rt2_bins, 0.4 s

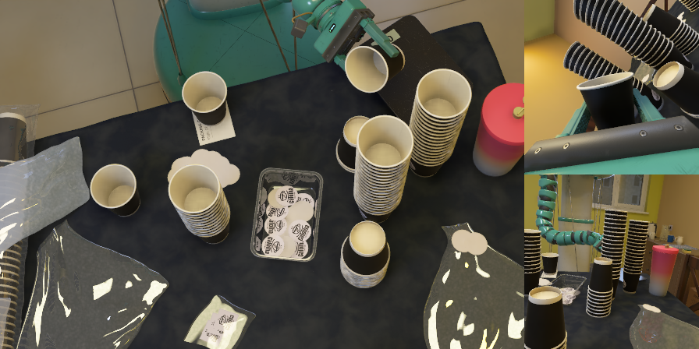R 540 218 187, 89 46 1, 33 -61 -72, 69. Camera 1209 -1 1596, -34 -1 -94, 18 98 -8

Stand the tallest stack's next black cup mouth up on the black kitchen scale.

0 104 170 92 50 80 126 97
